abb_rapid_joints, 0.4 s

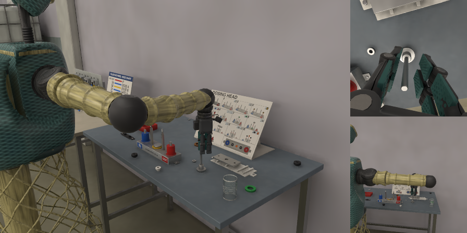R joints 120 93 52 112 -94 -83 54, 542 -616 111, -1 0 -100, -56 -83 0, 32. Torso joints 728. Base. Camera -377 -1515 668, 61 73 -30, 76 -65 -4
MoveAbsJ [119.5,92.9,52.1,112.1,-94.3,-83.1,54.2], vmax, fine, tool0;
g_MoveTo 32.2;
Set_torso [727.6];
Set_base [0.0,0.0,0.0];

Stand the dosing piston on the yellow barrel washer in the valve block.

MoveAbsJ [119.5,92.9,52.1,112.0,-94.2,-83.1,54.1], vmax, fine, tool0;
g_MoveTo 7.2;
